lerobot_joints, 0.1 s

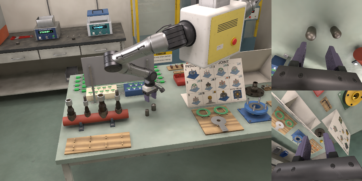R joints 17 117 -16 135 -69 74 2, 299 -420 530, 0 0 -100, 52 -85 0, 34. L joints 64 32 -119 107 51 -59 93, 347 138 102, 0 0 -100, -1 100 0, 50. Torso joints 561. Base. Camera -836 1116 1045, 70 -51 -50, -61 -79 -6
{"right_j1.pos": 17.0, "right_j2.pos": 117.1, "right_j3.pos": -16.4, "right_j4.pos": 134.8, "right_j5.pos": -69.4, "right_j6.pos": 73.9, "right_j7.pos": 2.3, "right_grip.pos": 36, "left_j1.pos": 63.9, "left_j2.pos": 31.9, "left_j3.pos": -119.4, "left_j4.pos": 106.6, "left_j5.pos": 50.9, "left_j6.pos": -59.2, "left_j7.pos": 92.7, "left_grip.pos": 53, "t1.pos": 560.7, "forward.pos": 0.0, "left.pos": 0.0, "turn_left.pos": 0.0}

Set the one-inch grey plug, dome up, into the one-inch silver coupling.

{"right_j1.pos": 17.2, "right_j2.pos": 117.1, "right_j3.pos": -16.3, "right_j4.pos": 134.8, "right_j5.pos": -69.2, "right_j6.pos": 74.0, "right_j7.pos": 2.2, "right_grip.pos": 36, "left_j1.pos": 62.2, "left_j2.pos": 28.5, "left_j3.pos": -120.2, "left_j4.pos": 104.0, "left_j5.pos": 49.6, "left_j6.pos": -58.4, "left_j7.pos": 94.9, "left_grip.pos": 53, "t1.pos": 559.5, "forward.pos": 0.0, "left.pos": 0.0, "turn_left.pos": 0.0}
